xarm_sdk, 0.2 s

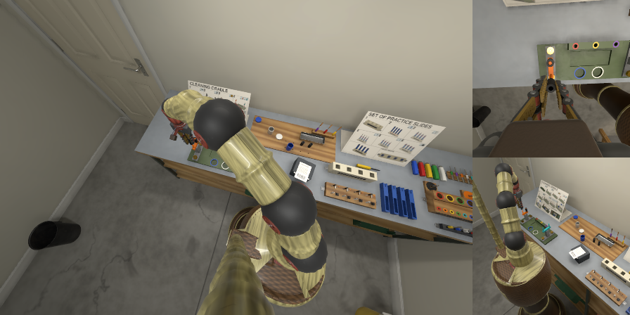R 373 606 214, 0 0 -100, 4 -100 0, 17. Base. Camera 31 221 1015, 37 11 -92, 31 -95 1
arm.set_servo_cartesian([372.7, 606.2, 214.0, -180.0, -0.2, 2.2])
arm.set_gripper_position(111)
base.move(0.0, 0.0, 0.0)

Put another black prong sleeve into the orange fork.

arm.set_servo_cartesian([374.0, 605.3, 204.7, -179.7, -0.3, 2.2])
arm.set_gripper_position(62)
base.move(0.0, -0.1, 0.0)
